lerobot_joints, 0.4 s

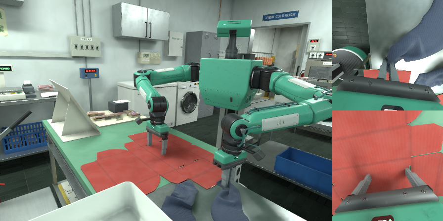R joints 84 19 -97 81 -94 80 -108, 640 -51 15, 0 0 -100, -16 -99 0, 100. L joints 80 46 -91 83 84 -80 111, 662 310 14, 1 -1 -100, 95 -30 1, 8. Torso joints 622. Base. Camera 1260 537 427, -73 -63 -26, -66 75 4
{"right_j1.pos": 84.1, "right_j2.pos": 19.4, "right_j3.pos": -97.5, "right_j4.pos": 80.9, "right_j5.pos": -94.3, "right_j6.pos": 79.7, "right_j7.pos": -108.3, "right_grip.pos": 91, "left_j1.pos": 80.2, "left_j2.pos": 45.6, "left_j3.pos": -91.0, "left_j4.pos": 83.3, "left_j5.pos": 84.1, "left_j6.pos": -80.5, "left_j7.pos": 110.6, "left_grip.pos": 7, "t1.pos": 622.1, "forward.pos": 0.0, "left.pos": 0.0, "turn_left.pos": 0.0}

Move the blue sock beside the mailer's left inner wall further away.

{"right_j1.pos": 82.9, "right_j2.pos": 19.3, "right_j3.pos": -98.0, "right_j4.pos": 80.4, "right_j5.pos": -94.8, "right_j6.pos": 78.5, "right_j7.pos": -108.6, "right_grip.pos": 91, "left_j1.pos": 80.3, "left_j2.pos": 46.3, "left_j3.pos": -90.8, "left_j4.pos": 82.3, "left_j5.pos": 84.5, "left_j6.pos": -81.2, "left_j7.pos": 108.7, "left_grip.pos": 8, "t1.pos": 620.8, "forward.pos": -0.1, "left.pos": 0.1, "turn_left.pos": 0.0}
